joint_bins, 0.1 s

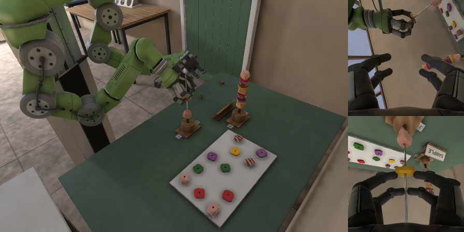R joints -40 -28 69 92 12 -118 -21, 493 -5 189, 70 -2 -71, 3 100 1, 29, tips 18 -23 131, 18 22 131, -18 9 127, -18 -10 126. L joints 37 -31 69 53 151 -126 -78, 463 189 214, 41 -87 28, 62 4 -79, 60, tips 18 38 139, 18 -38 138, -18 -38 138, -18 38 139. Torso joints 589. Base. Camera 649 -670 670, -26 72 -65, 96 28 -7

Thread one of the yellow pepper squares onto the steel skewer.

128 126 122 129 123 137 126 28 128 128 128 128 128 128 128 128 128 128 128 128 128 128 128 128 128 128 128 121 128 128 128 128 128 128 128 128 128 128 128 128 128 128 128 128
